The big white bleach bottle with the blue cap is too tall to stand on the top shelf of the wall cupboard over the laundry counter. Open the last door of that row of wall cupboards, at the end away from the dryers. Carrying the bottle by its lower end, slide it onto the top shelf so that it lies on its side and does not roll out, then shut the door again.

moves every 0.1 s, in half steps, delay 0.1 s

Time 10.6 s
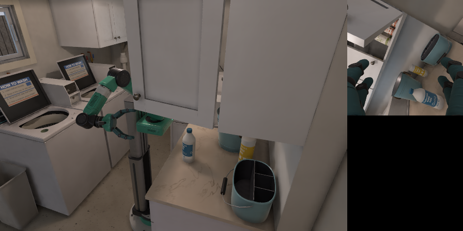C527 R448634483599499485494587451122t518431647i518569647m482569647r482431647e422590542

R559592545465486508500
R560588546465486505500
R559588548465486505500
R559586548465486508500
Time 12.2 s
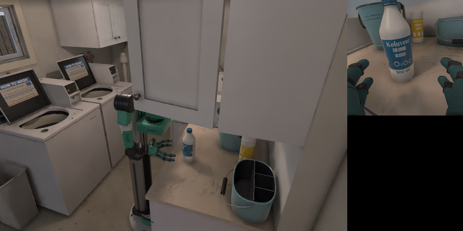C527 R496704525597517516515508401122t518431647i518569647m482569647r482431647e435618513

R513520516492496504500
hold
hold
R500500500500500500500
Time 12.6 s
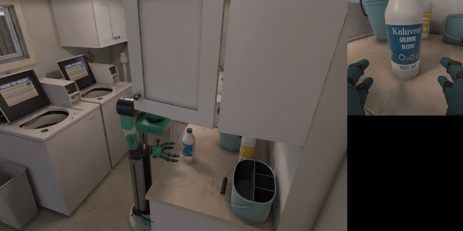C527 R500710529596521518518500402122t518431647i518569647m482569647r482431647e437621511

hold
hold
R510502500t500506500i500495500m500496500r500504500
R522506505
R542512508m500496500r500504500
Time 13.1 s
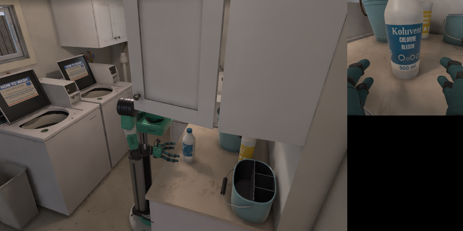C527 R501710529596521518518500402116t518434647i518566647m482567647r482433647e438621511

R556516510t500502500i500496500m500496500r500504500
R570518513t500502500i500496500m500496500r500504500
R574518516i500496500m500496500r500504500
R568516514t500503500i500496500m500496500r500504500
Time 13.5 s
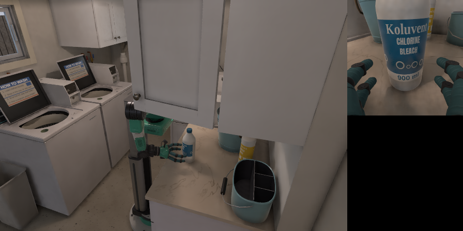C527 R513713531596521518519500402107t518438647i518561647m482561647r482438647e449625507

R558512511t500503500i500496500m500496500r500504500
R541508507t500503500i500496500m500496500r500504500
R526506506t500503500i500496500m500496500r500504500
R513502503t500503500i500495500m500496500r500504500
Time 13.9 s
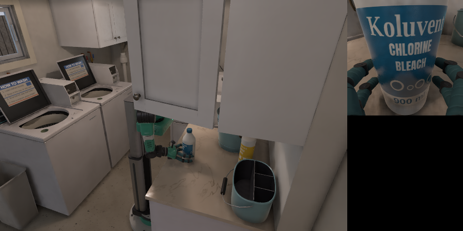C527 R524716533596521518519500402099t518441647i518557647m482557647r482443647e463628504

R506500502t500503500i500495500m500496500r500504500
Rt500501500i500495500m500496500r500504500
R500500500t500498500i500495500m500496500r500504500
Rt500497500i500495500m500496500r500504500
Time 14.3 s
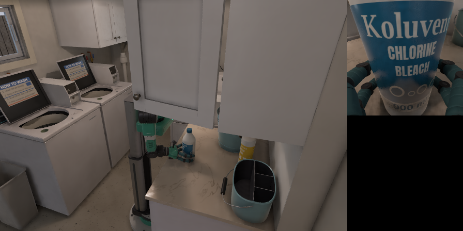C527 R525716533596521518518500402091t518444647i518551647m482552647r482448647e465629504

Ri500495500m500496500r500504500
Ri500495500m500496500r500504500
Ri500495500m500496500r500505500
Ri500495500m500495500r500505500
Ri500495500r500499500
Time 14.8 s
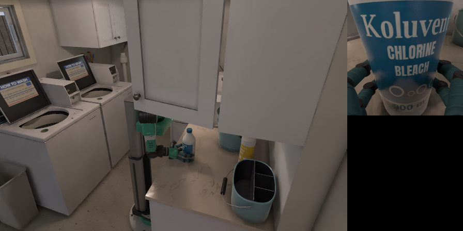C527 R525716533596521518518500402087t518441647i518545647m482548647r482452647e465629504

Rt500510500i500493500m500493500r500507500
Rt500523499i500476496m500476497r500525497
Rt500536496i500458488m500457490r500544490
Rt500538492i500448480m500447481r500556481
Ri500448480m500447481
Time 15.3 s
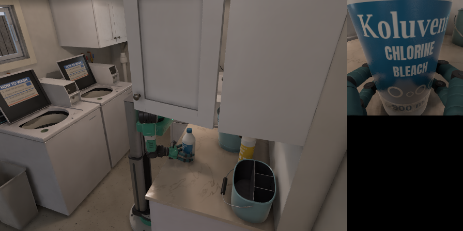C527 R525716533596521518518500402070t518455646i518541646m482544647r482453646e465629504

R498498499t500532493
R498494499
R497486495499500504500
R493478489497500510500
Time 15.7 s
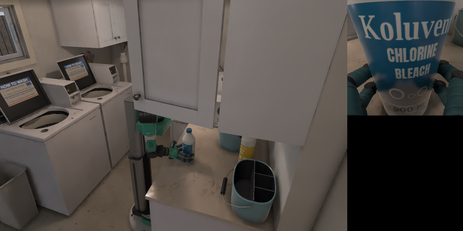C527 R525716533596521518518500402069t518456646i518541646m482544647r482455646e465629504

R488472483495502519500
R482470475496502527500
R480472468495502535500
R478476464493502538500
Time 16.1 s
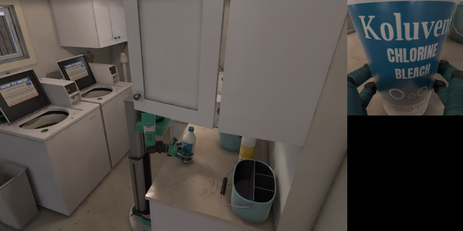C527 R522711529592536516517500402069t518456646i518541646m482544646r482455646e465616509

R478480464491502539500
R476482463493504541500
R476484463493504541500
R478488464493502541500
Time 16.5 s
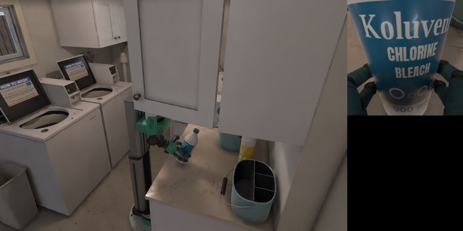C527 R517709521578561512515500401069t518456646i518541646m482544646r482455646e467597521

R479490462494502539500
R479492462494502539500
R479494462494502539500
R478496464494502539500
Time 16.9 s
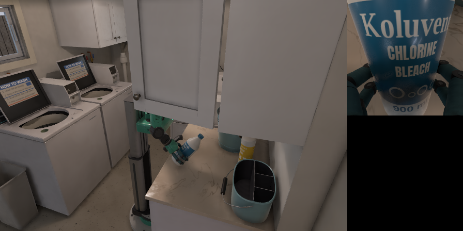C527 R512708514558581509514501401069t518456646i518541646m482544646r482455646e472586532

R476498463494502539500
R477502461494502539500
R479504462494504539500
R481506464493504538500
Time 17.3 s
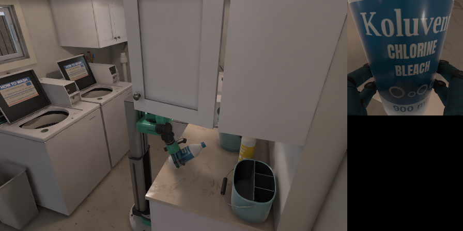C527 R507710506533594505512501401069t518456646i518541646m482544646r482455646e478583537

R481508464495502537500
R481510464495502537500
R478514464495502537500
R479514465495502537500
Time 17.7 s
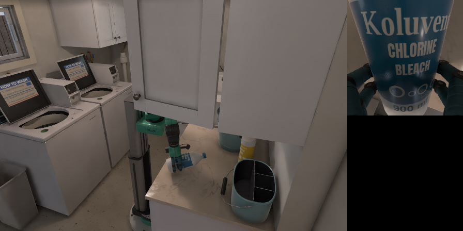C527 R502713498506600501510500400069t518456646i518541646m482544646r482455646e484585536

R481516469496502533500
R487518474497502526500
R490518484498502519500t500531494i500447479
R493516492500500510500
